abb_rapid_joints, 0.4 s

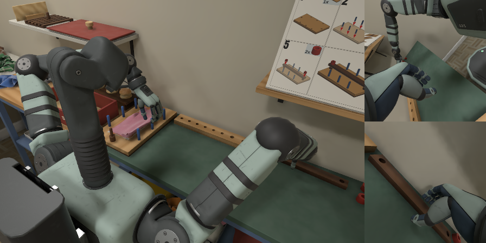R joints 143 21 -12 90 -8 -6 -20, 618 -374 48, 15 0 -99, 99 -4 15, 48, tips 13 9 105, 17 70 106, 4 69 105, -10 71 102. L joints 156 46 55 114 34 -55 -80, 368 108 195, -1 0 -100, 0 100 0, 20, tips 13 -22 105, 17 -56 105, 4 -55 105, -10 -56 102. Torso joints 523. Base. Camera -172 -373 694, 69 44 -58, 55 -84 2
T_ROB_R: MoveAbsJ [143.0,21.2,-11.8,89.9,-7.8,-6.5,-19.7], vmax, fine, tool0;
T_ROB_R: g_MoveTo 48.0;
T_ROB_R: Set_thumb [12.7,9.0,104.6];
T_ROB_R: Set_index [17.4,69.6,105.7];
T_ROB_R: Set_middle [3.7,69.4,105.3];
T_ROB_R: Set_ring [-10.4,70.6,102.0];
T_ROB_L: MoveAbsJ [156.2,45.6,55.2,113.9,33.7,-55.3,-80.4], vmax, fine, tool0;
T_ROB_L: g_MoveTo 20.4;
T_ROB_L: Set_thumb [13.0,-22.4,105.0];
T_ROB_L: Set_index [17.2,-55.5,105.2];
T_ROB_L: Set_middle [3.5,-55.3,105.3];
T_ROB_L: Set_ring [-10.3,-55.8,102.4];
Set_torso [523.0];
Set_base [0.0,0.0,0.0];

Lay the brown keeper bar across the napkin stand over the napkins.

T_ROB_R: MoveAbsJ [138.2,21.2,-10.7,82.2,-7.4,-11.5,-18.4], vmax, fine, tool0;
T_ROB_R: g_MoveTo 47.7;
T_ROB_R: Set_thumb [12.9,9.0,104.7];
T_ROB_R: Set_index [17.3,69.8,105.7];
T_ROB_R: Set_middle [3.6,69.0,105.3];
T_ROB_R: Set_ring [-10.5,70.4,102.0];
T_ROB_L: g_MoveTo 20.3;
T_ROB_L: Set_thumb [12.9,-22.4,104.7];
T_ROB_L: Set_index [17.3,-55.6,105.6];
T_ROB_L: Set_middle [3.5,-55.2,105.3];
T_ROB_L: Set_ring [-10.0,-56.0,102.3];
Set_base [0.0,0.1,0.0];
